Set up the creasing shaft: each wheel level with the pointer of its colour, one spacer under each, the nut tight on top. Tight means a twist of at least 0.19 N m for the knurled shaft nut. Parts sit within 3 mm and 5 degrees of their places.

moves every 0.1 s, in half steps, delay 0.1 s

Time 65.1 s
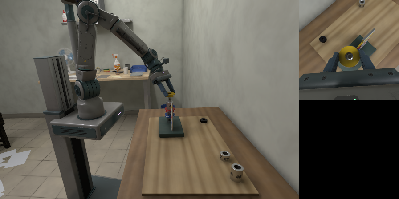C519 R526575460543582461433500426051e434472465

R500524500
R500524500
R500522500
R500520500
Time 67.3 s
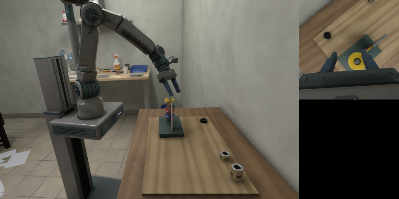C519 R535575462537589472441500420062e443476455

R583554512514482520500
R575566513512484519496
R571572512512484521500
R571572512510484521500
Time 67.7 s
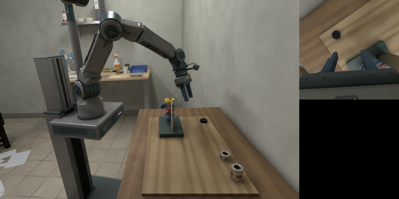C519 R553585465525596486451500413058e465492441

R572572510510484519500
R568572509510484519497
R556572508508484518500
R541570507506486518500
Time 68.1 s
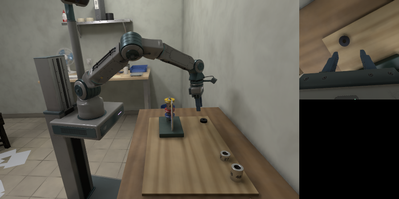C519 R568601467510599496462500407055e485514438

R523554505503490513500
R508534502503494507500
R500514500
hold
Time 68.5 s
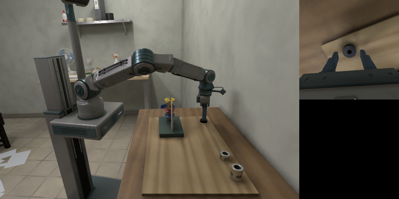C519 R574613468500600500470500405055e494528441

R500500500500500500500
hold
R500500500
R500510500
R498522500
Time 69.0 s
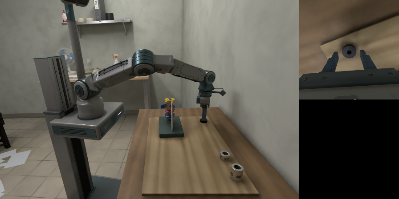C519 R574614468500600500470500405055e494529441

R498528500
R498524498
R498514500
R500504500
